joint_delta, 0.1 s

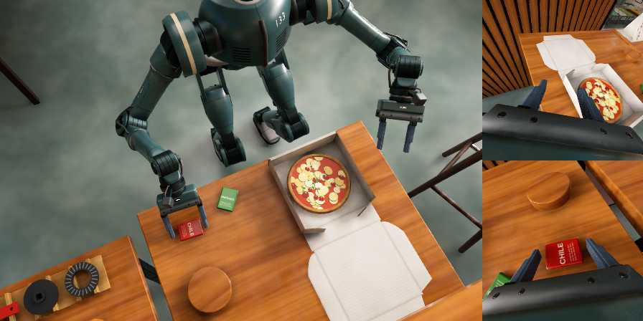R joints 13 46 5 116 -142 80 21, 517 -401 19, 73 -6 -68, -10 -100 -2, 88. L joints 50 38 -20 111 -122 81 8, 566 193 157, 71 -44 -55, -52 -85 1, 60. Torso joints 248. Base. Camera 841 -332 1189, -36 12 -92, 39 92 -3

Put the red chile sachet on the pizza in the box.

R501500499500500501500499
